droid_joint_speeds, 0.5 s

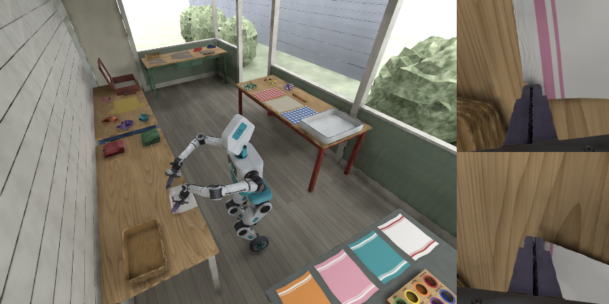R joints 92 42 -106 78 -97 40 -55, 688 -219 41, 56 24 -79, -81 -4 -59, 2. L joints 104 9 -123 75 74 -50 -9, 670 54 41, 58 0 -81, -81 -4 -58, 2. Torso joints 284. Base. Camera 528 1220 1506, -22 -74 -64, -95 32 -5

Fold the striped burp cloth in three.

[-0.04, -0.05, 0.02, -0.10, -0.01, -0.06, -0.04, 1.00, -0.04, -0.02, -0.01, -0.07, -0.08, 0.06, 0.03, 0.96, 0.000, 0.000, 0.000, 0.000]
